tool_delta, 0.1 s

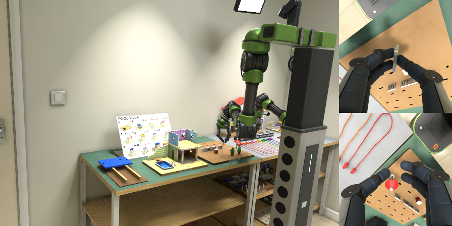R 668 475 2051, 0 100 0, -11 0 -99, 17, tips 0 -18 145, 12 17 146, -12 16 146. L 403 533 1887, 13 99 0, -99 13 4, 0, tips 0 8 145, 12 -8 146, -12 -8 146. Base. Camera 680, 1 19 98, 100 -5 0

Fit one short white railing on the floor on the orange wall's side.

R500500500500500500499t500500500i500500500m500500500 L526558484500498475500t500487494i500512495m500512495 B500500500
